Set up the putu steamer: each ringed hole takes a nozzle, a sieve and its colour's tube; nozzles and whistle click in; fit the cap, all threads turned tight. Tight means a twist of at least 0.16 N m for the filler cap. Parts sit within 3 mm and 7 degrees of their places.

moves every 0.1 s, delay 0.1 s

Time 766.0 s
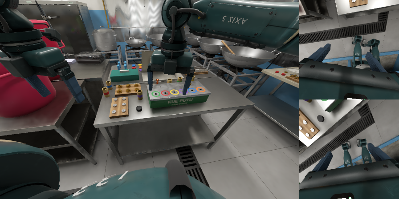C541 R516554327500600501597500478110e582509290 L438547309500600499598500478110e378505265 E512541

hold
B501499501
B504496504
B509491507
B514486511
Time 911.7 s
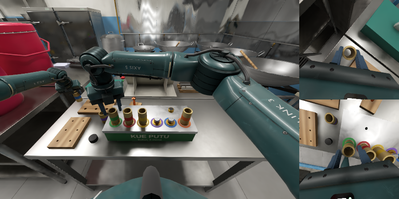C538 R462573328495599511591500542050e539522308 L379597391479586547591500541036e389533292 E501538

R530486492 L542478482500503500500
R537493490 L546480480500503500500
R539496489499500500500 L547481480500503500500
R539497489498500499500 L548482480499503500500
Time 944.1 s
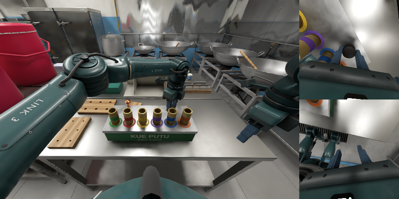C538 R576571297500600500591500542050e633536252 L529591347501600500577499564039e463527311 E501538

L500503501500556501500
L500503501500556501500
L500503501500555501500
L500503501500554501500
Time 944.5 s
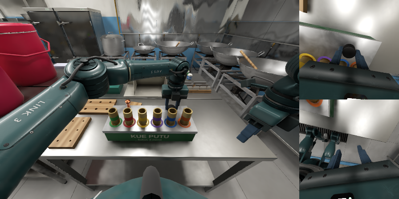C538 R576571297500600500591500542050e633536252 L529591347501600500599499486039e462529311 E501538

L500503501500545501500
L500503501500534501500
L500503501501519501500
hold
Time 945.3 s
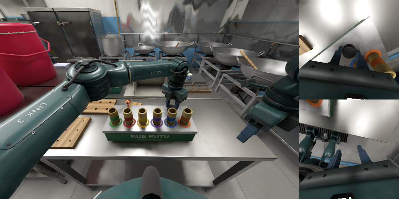C538 R576571297500600500591500542050e633536251 L529591347500600499565499424045e463531312 E501538

hold
L500499500501499500500
L500498500501494500500
L500496500500486500500
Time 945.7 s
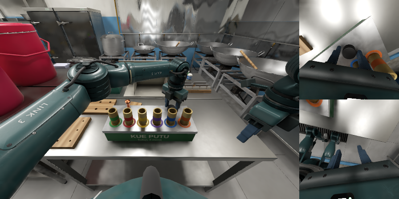C538 R576571297500600500591500542050e633536251 L529591347500600500566500425050e463531311 E501538

L500497500500473500500
L500499500500461500500
L500500500500452500500e502495499
L500500500500447500500
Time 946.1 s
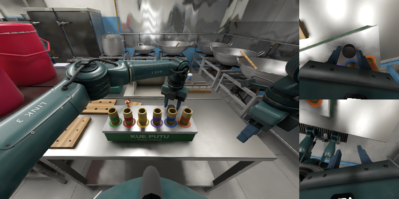C538 R576571297500600500591500542050e633536251 L529590347500600500589500454050e463530311 E501538

L501500500500446499500
L501500500501446499500
L500500500500445500500
L500500500500445500500
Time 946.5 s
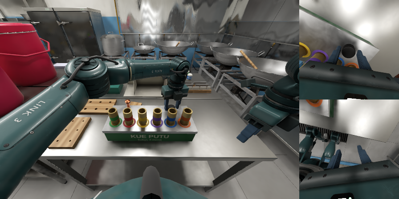C538 R576571297500600500591500542050e633536251 L529590347500600500591500542050e463528311 E501538

L500500500500446500500e502493498
L500500500500446500500
L500500500500445500500
L500501500501446500500
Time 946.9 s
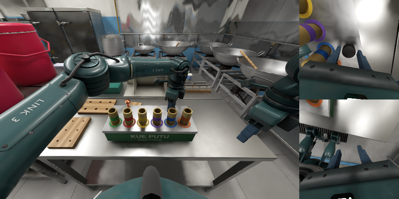C538 R576571297500600500591500542050e633536251 L529590347500600500531500595050e464525310 E501538

L500500500501446499500
L500500500500445499500
L499500500500445500500
L500500500500445500500e504492497
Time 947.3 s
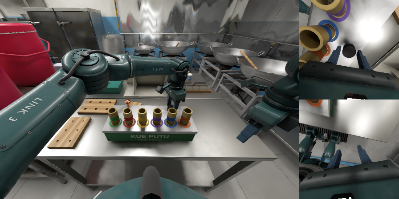C538 R576571297500600500591500542050e633536251 L529591347500600500451500587050e465523309 E501538

L500500500500446500500
L500499500500446500500
L501500500500445500500
L501500500501445500500
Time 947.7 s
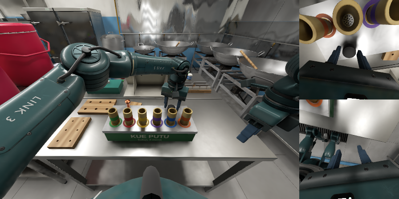C538 R576571297500600500591500542050e633536251 L529590347500600500403500524050e466521308 E501538

L500500500501446500500
L499500500500446499500
L500500500500446499500
L500500500500447500500e502498499
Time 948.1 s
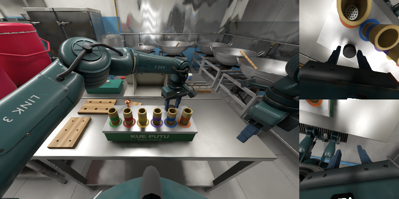C538 R576571297500600500591500542050e633536251 L529590347500600500411500454050e467518307 E501538

L500500499500456500500
L500500500500467500500e499503501
L500500500500482500500
hold
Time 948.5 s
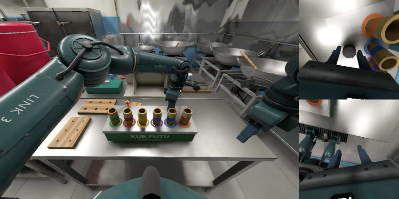C538 R576571296500600500591500542050e633536251 L529590347500600500462500408050e467518307 E501538

hold
L500500500500500500500
hold
L500500500500500500460
L500500500500500500460
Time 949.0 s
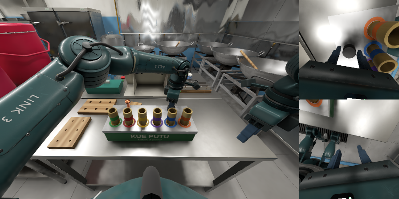C538 R576571297500600500591500542050e633536251 L529590347500600500464500407046e467518307 E501538

L500500500500500500460
L500500501500500500460
L500500501500502500500
L500500501500509500500
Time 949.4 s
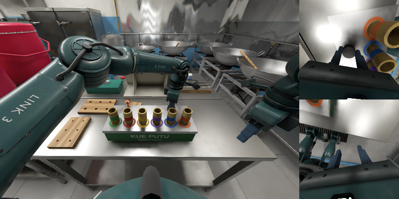C538 R576571297500600500591500542050e633536251 L529590347500600500463500407039e467518307 E501538

L500500501500520500500
L500500501500534500500
L500500501500546500500
L500500501500552500500
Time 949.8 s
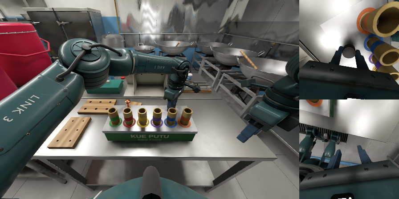C538 R576571297500600500591500542050e633536251 L529590347500600500424500434039e466520308 E501538

L500500501500553500500
L500500501500553500500
L500500501500553501500
L501500501500553501500
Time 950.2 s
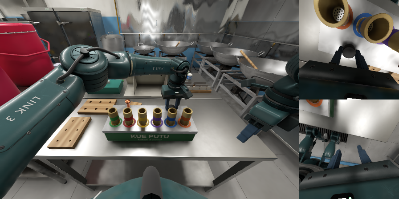C538 R576571297500600500591500542050e633536251 L529590347500600500400500508039e464523309 E501538

L501500502500553501500
L501500502500553500500
L501500502501553500500
L501500501501553500500
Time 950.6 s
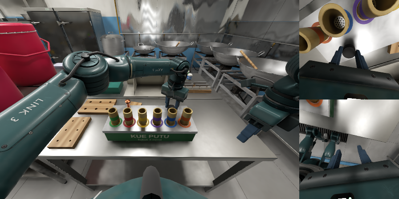C538 R576571297500600500591500542050e633536251 L528591347500600499428501570039e464525310 E501538

L501500501500553500500
L501500501500553500500
L501500501500554500500
L501500501500553500500
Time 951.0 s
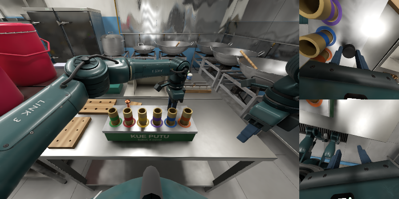C538 R576571297500600500591500542050e633536251 L528591347500600499510501600039e463528311 E501538

L501500501500553500500
L501500501500552500500
L501500500500553500500
L501500500500553500500
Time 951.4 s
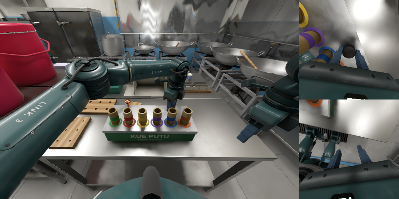C538 R576571297500600500591500542050e633536251 L528591347500600500577500563039e463530311 E501538

L501500500500553500500e500500500
L501500500500553500500
L501500500500553500500
L501500500500552501500
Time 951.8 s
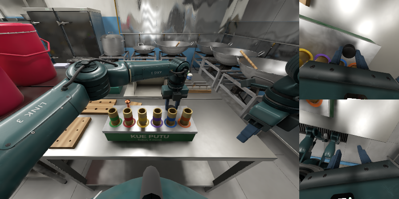C538 R576571297500600500591500542050e633536251 L529591347500600500599500489039e462531311 E501538

L500500500500551501500
L500500500500543501500
L500500500500532501500
L500500500500517501500
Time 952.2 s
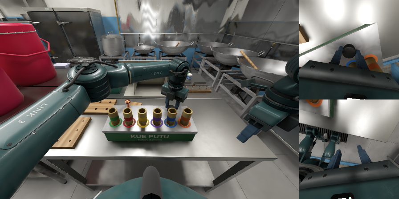C538 R576571296500600500591500542050e633536251 L529591347500600500576500435039e462532312 E501538

hold
hold
L500500500500500500511
hold
